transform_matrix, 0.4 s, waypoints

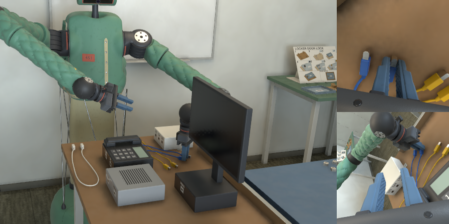R 765 74 273, -14 90 -41, 74 -18 -65, 25. L 763 330 20, 0 -3 -100, 78 -63 2, 11. Base. Camera 2467 -237 828, -91 26 -32, 25 97 5
right matrix: 0.661 0.737 -0.145 0.765 0.398 -0.180 0.899 0.074 0.636 -0.652 -0.413 0.273; gripper: 0.025
left matrix: 0.632 0.775 0.000 0.763 0.775 -0.632 -0.025 0.330 -0.019 0.016 -1.000 0.020; gripper: 0.011
base: 0.000 0.000 0.000

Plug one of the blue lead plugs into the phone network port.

right matrix: 0.659 0.737 -0.150 0.764 0.419 -0.194 0.887 0.077 0.624 -0.648 -0.436 0.272
left matrix: 0.525 0.755 0.393 0.761 0.848 -0.500 -0.174 0.259 0.065 0.425 -0.903 0.128; gripper: 0.000
